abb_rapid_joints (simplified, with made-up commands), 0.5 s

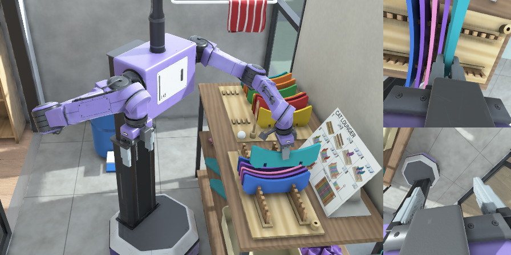R joints 79 101 129 122 -12 -148 85, 329 -428 419, 0 0 -100, 0 -100 0, 94. L joints 76 15 107 65 -79 -119 129, 628 97 229, 14 14 -98, 68 -73 -1, 15. Torso joints 830. Base. Camera 1026 -1141 1244, -46 67 -59, 81 59 4
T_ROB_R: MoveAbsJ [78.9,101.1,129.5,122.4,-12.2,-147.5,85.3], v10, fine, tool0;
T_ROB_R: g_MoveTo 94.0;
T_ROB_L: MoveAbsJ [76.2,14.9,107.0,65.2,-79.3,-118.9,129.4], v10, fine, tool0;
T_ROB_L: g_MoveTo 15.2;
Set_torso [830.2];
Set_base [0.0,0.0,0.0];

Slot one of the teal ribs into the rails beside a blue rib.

T_ROB_R: MoveAbsJ [79.0,101.3,129.4,122.4,-12.3,-147.3,85.1], v10, fine, tool0;
T_ROB_L: MoveAbsJ [72.7,3.8,103.2,48.6,-89.9,-104.4,119.8], v200, fine, tool0;
T_ROB_L: g_MoveTo 6.0;
